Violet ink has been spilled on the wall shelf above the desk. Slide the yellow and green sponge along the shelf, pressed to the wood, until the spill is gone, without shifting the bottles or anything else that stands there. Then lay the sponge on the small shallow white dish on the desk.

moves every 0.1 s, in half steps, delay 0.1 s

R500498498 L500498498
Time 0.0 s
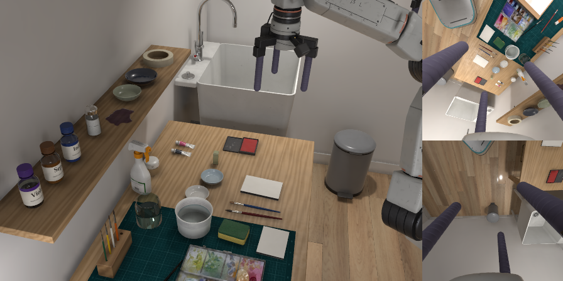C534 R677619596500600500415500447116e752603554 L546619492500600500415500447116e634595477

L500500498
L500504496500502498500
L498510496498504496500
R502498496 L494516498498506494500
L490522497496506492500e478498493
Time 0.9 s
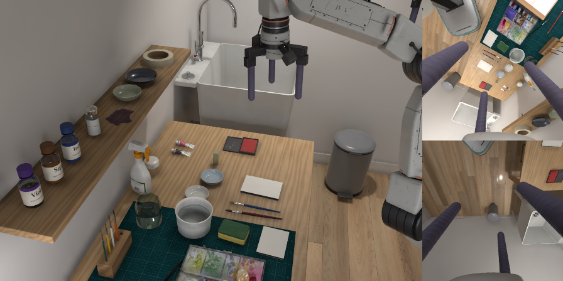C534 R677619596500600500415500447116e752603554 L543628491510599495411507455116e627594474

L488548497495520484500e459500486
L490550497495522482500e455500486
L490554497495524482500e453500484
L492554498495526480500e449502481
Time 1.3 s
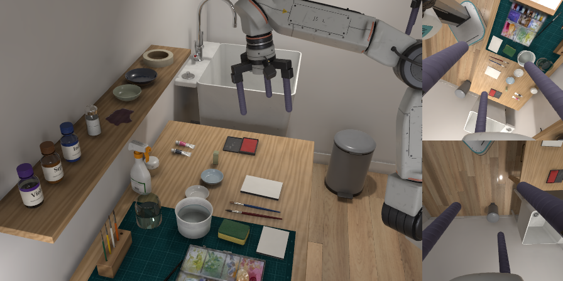C534 R677619596500600500415500447116e752603553 L540639492522597488406518469116e618594470

L494554500497528480500e445504481
L496556502499530480500e445506479
L498554504499530480500e445508477
L500552504499532480500e443510477
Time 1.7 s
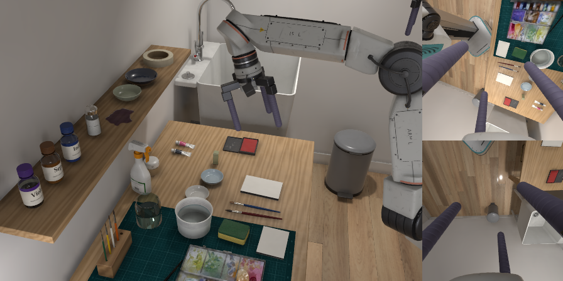C534 R677619596500600500415500447116e752603553 L539652492534592479406532490116e606595465

L500550504501534482500e443512475
L502548506503534482500e445516475
L504544508505534482500e445518475
L504540508507536484500e445520473
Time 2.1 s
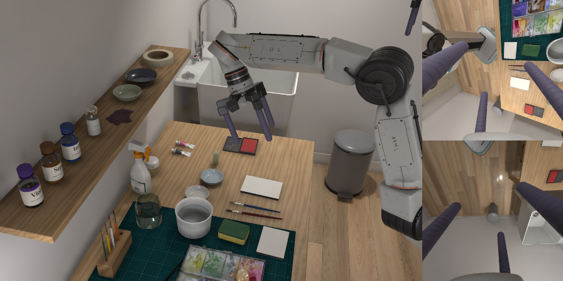C534 R677619596500600500415500447116e752603553 L538663494540586470412546514116e594598459

L504536508509536484500e449520473
L506532508509534486500e451522475
L505528510511532489500e453522476
L503526512511530489500e455524476
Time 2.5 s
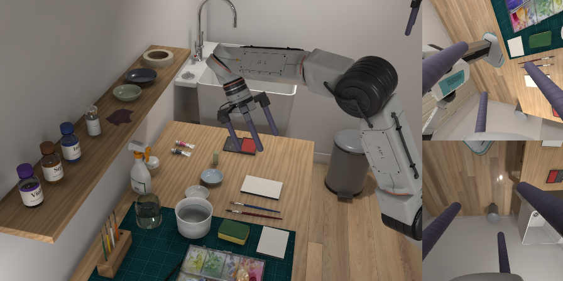C534 R677619596500600500415500447116e752603553 L539671496541584464426554540116e584602452

L503522512511528491500e457524478
L503518510512528493500e463524476
L503514510512526495500e467524478
L502510508512524495500e469524482
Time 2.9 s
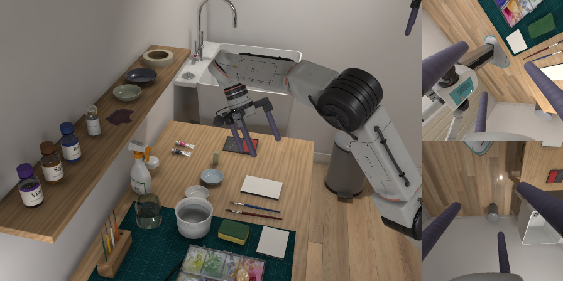C534 R677619596500600500415500447116e752604553 L539676499539584462441554560116e576607447

L502508508510520495500e471522484
L502506508510518497500e475520487
L502504506510516499500e479516489
L502504504508512498500
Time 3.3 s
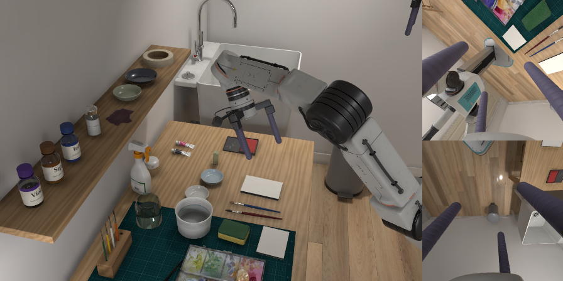C534 R677619596500600500415500447116e752603553 L539678501536586463453550572116e570611442

L502502504506510498500
L502500504504508498500e486512497
L502498502504506500500
hold
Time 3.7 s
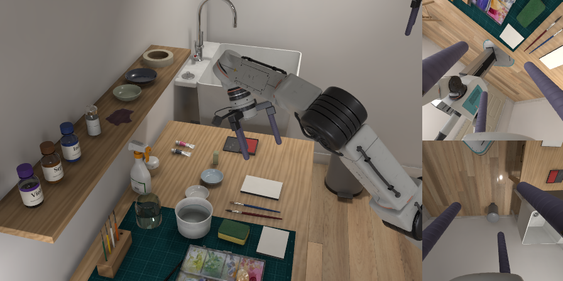C534 R677619596500600500415500447116e752603554 L539679502534587464459548577116e568613440

hold
hold
hold
hold
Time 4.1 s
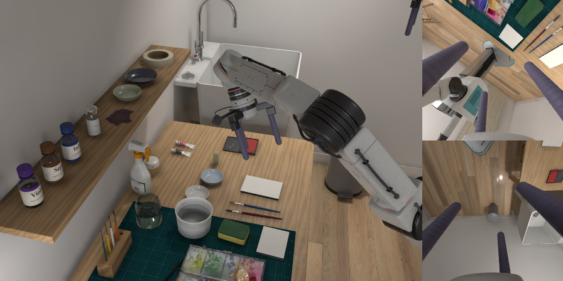C534 R677619596500600500415500447116e752603553 L539679502533587465459547578116e568614440

L504498498
hold
hold
L498516496502514506500
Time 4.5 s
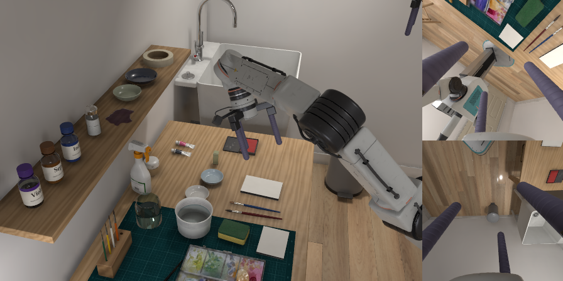C534 R677619596500600500415500447116e752603553 L539679502533587465459547578116e568613440

L492534494505528512500
L488542495507532516500
L488542495507532516495
L490540495507532516500
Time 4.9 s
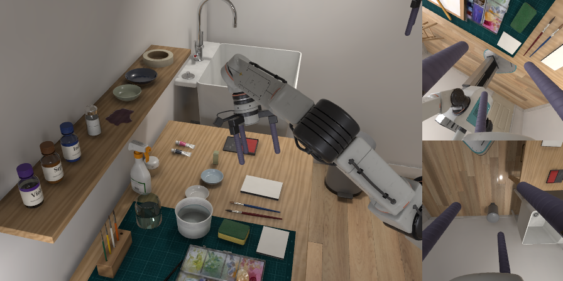C534 R677619596500600500415500447116e752603553 L537687501518591463471541587116e562620433

L490540497507532516494
L490540497507532516500e467548472
L490540497505532516497e467552472
L488540497505532516500
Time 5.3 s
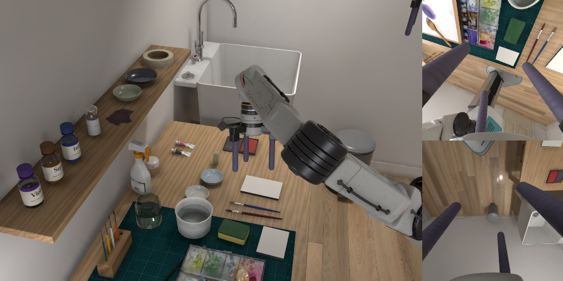C534 R677619596500600500415500447116e752603554 L534696501498594465489534593106e556630426

L488540497507532514500
L490538499507532514500
L492538500507532516495e473568473
L492540500507532516500e471580470
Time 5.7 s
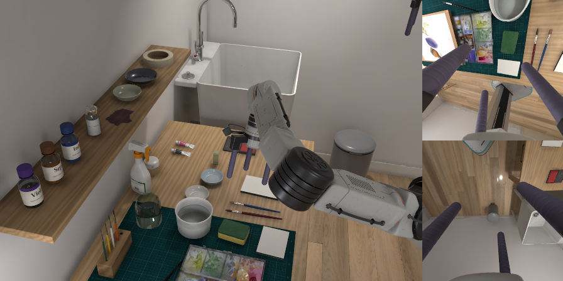C534 R677619596500600500415500447116e752603553 L531705501479594473509530595102e550643419

L490540499507530516500e473588471
L490538499505530516500
L490538499505532516500
L492538500507532516500
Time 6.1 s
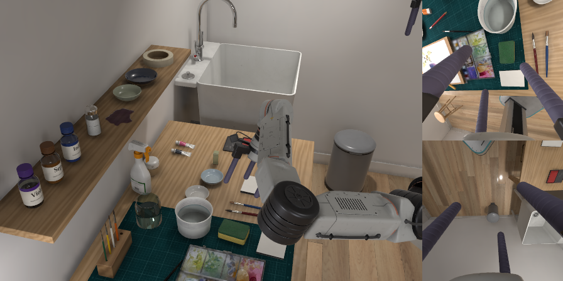C534 R677619596500600500415500447116e752603553 L528714501462591484528528592101e546661412

L492538500507532514497
L492538502505532516500
L492538502507532516500
L494538502507532516500
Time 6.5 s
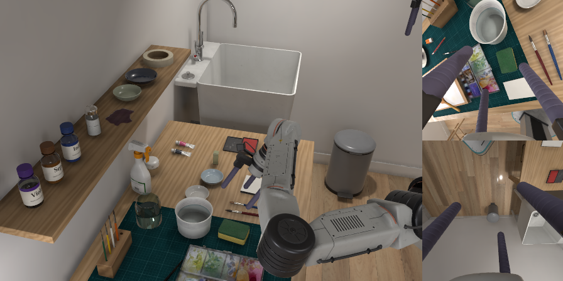C534 R677619596500600500415500447116e752603553 L526723501450586500547528584098e547678403

L494536502507532516500
L494536502507532516500
L494536502505530516500
L496538500503520512500
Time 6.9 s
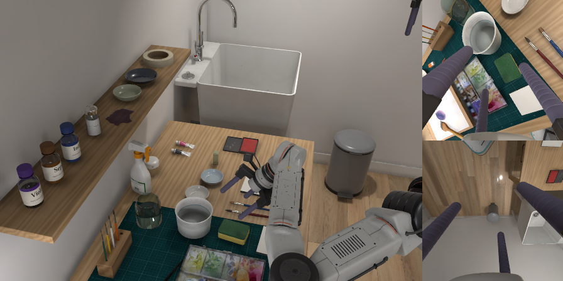C534 R677619596500600500415500447116e752603553 L524732502442580517563530572098e554699393

L496536498502510506500
L498524500502506502500
L500508500
hold
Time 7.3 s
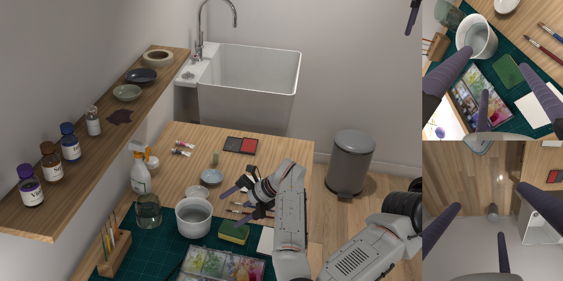C534 R677619596500600500415500447116e752603554 L523739502440577523567532567098e558705390

hold
L500516502
L498536504
L496546506
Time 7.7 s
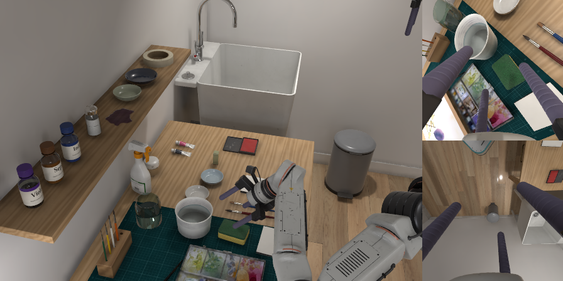C534 R677619596500600500415500447116e752603554 L523742502440577523567532567098e558705390

L498552506500502502500
L498550504
L500546502e498498504
L502540502e498502502
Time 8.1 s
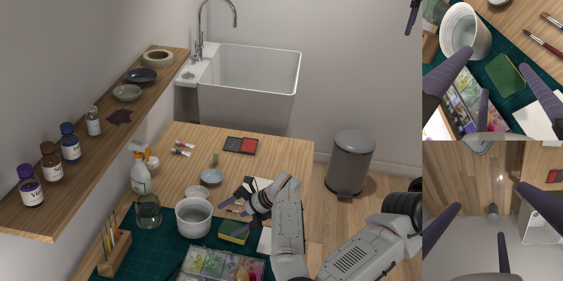C534 R677619596500600500415500447116e752603554 L522753503440577523567533566098e558704391

L502534500
L502528498
L504520498
L504508500
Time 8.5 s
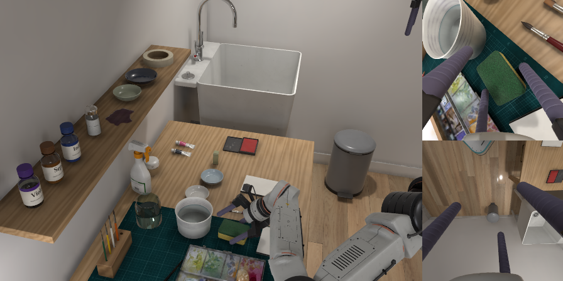C534 R677619596500600500415500447116e752603554 L522761504440576524567532567098e557703391

hold
hold
L500498498500500500460
L500498498500500500460
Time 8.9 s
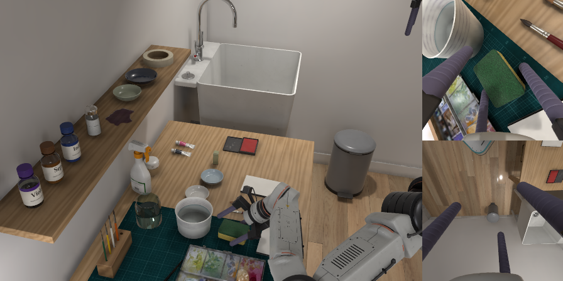C534 R677619596500600500415500447116e752603554 L522762504440576524567532566098e557703391

L502498498500500500460
L502498500500500500460
L502496500500500500463
hold
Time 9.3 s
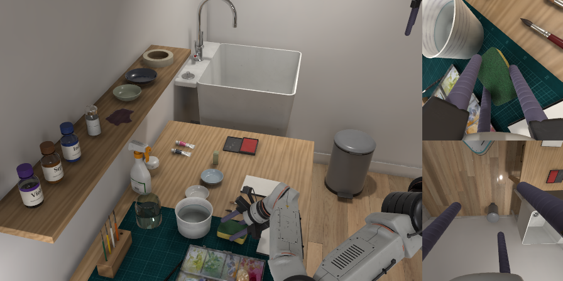C534 R677619596500600500415500447116e752603554 L522762504440577524567532566058e557703391

hold
L502498498
hold
hold
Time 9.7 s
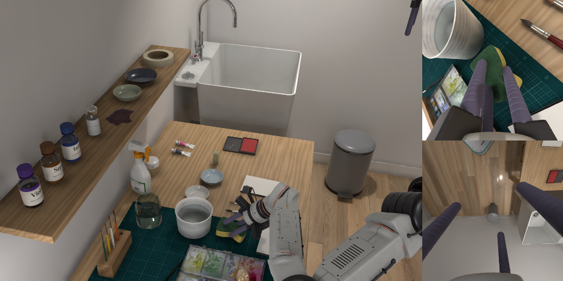C534 R677619596500600500415500447116e752603554 L522762504440577524567532566036e557703391

L502468500
L500436500
L496412502e498500504
L492398504e489490511
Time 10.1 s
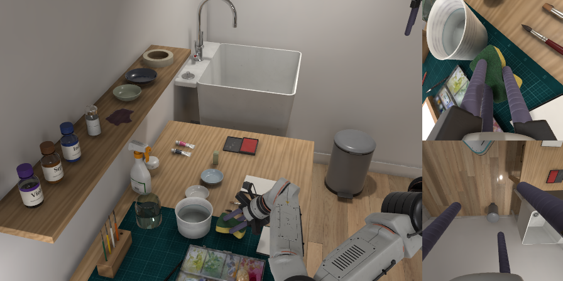C534 R677619596500600500415500447116e752603554 L522753504440577524568532566036e557704391

L486392507500498500500e479472517
L482392509500496500500
L477390511500494502500
L473392511500494502500
